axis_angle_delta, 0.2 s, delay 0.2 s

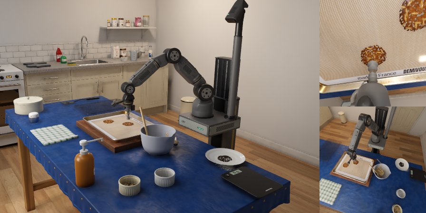R 560 -154 922, 0 0 -100, 0 -100 0, 40. Base. Camera 1516 1404 1538, -59 -76 -28, -79 61 2

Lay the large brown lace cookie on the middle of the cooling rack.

position: 0.0 0.0 -3.2; rotation: -0.51 -0.77 -0.38 0.1
